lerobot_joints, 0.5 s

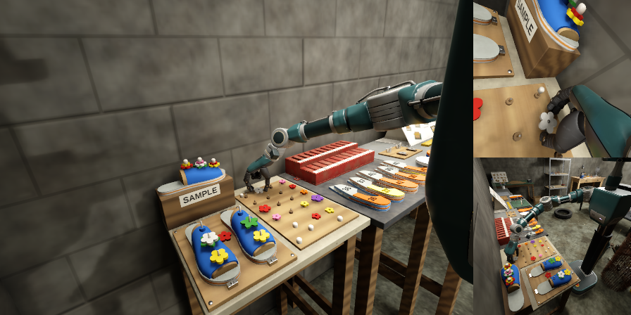R joints 76 24 -97 51 105 -38 -29, 712 -80 28, 0 -1 -100, 69 72 -1, 41, tips 15 19 124, 24 75 126, 6 75 125, -10 40 66, -21 39 60. Torso joints 724. Base. Camera 39 289 419, 87 -38 -32, -42 -90 -10
{"j1.pos": 76.0, "j2.pos": 24.1, "j3.pos": -96.8, "j4.pos": 50.8, "j5.pos": 105.0, "j6.pos": -38.2, "j7.pos": -29.0, "grip.pos": 43, "thumb_x.pos": 14.9, "thumb_y.pos": 18.7, "thumb_z.pos": 124.4, "index_x.pos": 23.5, "index_y.pos": 75.0, "index_z.pos": 125.6, "middle_x.pos": 6.0, "middle_y.pos": 74.5, "middle_z.pos": 125.4, "ring_x.pos": -9.7, "ring_y.pos": 39.8, "ring_z.pos": 65.9, "little_x.pos": -21.0, "little_y.pos": 38.8, "little_z.pos": 59.7, "t1.pos": 724.1, "forward.pos": 0.0, "left.pos": 0.0, "turn_left.pos": 0.0}

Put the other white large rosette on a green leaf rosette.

{"j1.pos": 75.8, "j2.pos": 24.0, "j3.pos": -96.7, "j4.pos": 50.6, "j5.pos": 105.0, "j6.pos": -38.2, "j7.pos": -29.1, "grip.pos": 15, "thumb_x.pos": 15.0, "thumb_y.pos": 28.7, "thumb_z.pos": 124.0, "index_x.pos": 23.6, "index_y.pos": 65.5, "index_z.pos": 125.2, "middle_x.pos": 6.0, "middle_y.pos": 65.2, "middle_z.pos": 125.0, "ring_x.pos": -9.7, "ring_y.pos": 39.8, "ring_z.pos": 65.8, "little_x.pos": -20.8, "little_y.pos": 38.7, "little_z.pos": 59.7, "t1.pos": 724.1, "forward.pos": 0.0, "left.pos": -0.1, "turn_left.pos": 0.0}
